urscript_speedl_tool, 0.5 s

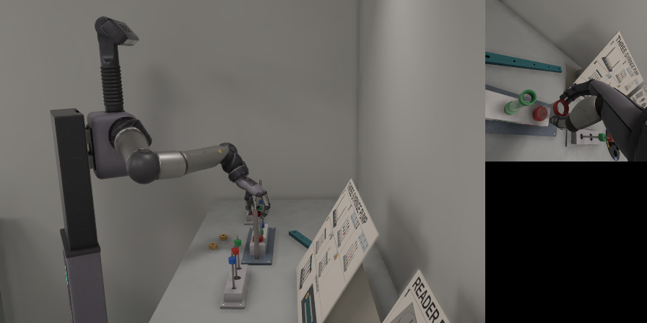R 23 472 1434, -1 100 1, 83 2 -55, 32, tips 12 17 105, 20 62 105, 5 63 106, -8 33 50. Base. Camera 604, -1 21 98, 100 4 0

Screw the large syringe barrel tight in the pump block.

speedl(in_tool([-0.001, 0.000, -0.001, 0.00, 0.00, -1.95]), a=5)
rq_move(152)
set_thumb([0.000, 0.000, 0.000])
set_index([0.000, 0.000, 0.000])
set_middle([0.000, -0.001, -0.002])
set_ring([0.000, 0.000, 0.006])
set_base([0.000, 0.000, 0.000])
